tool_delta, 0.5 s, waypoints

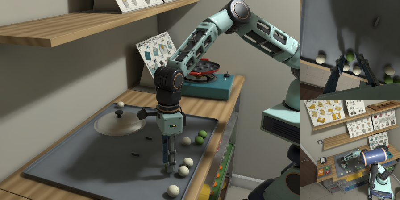R 48 551 792, 0 100 -1, -20 1 98, 42. Base. Camera 595, -1 39 92, 100 2 0

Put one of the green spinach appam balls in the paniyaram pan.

R500500508500500501500 B500500500
